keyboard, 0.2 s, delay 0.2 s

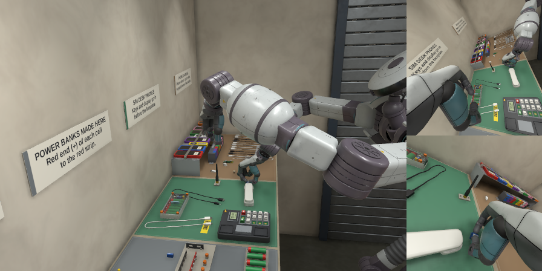R 201 763 1518, 1 100 0, -74 0 68, 0, tips 24 42 133, 27 71 136, 9 54 83. L 21 390 1101, 0 100 0, 31 0 -95, 10, tips 24 -37 133, 26 -80 136, 9 -55 93. Base. Camera 773, -1 31 95, 100 4 0

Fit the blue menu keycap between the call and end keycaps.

R> a6 r25 s33 q3 middle 0 1 -1
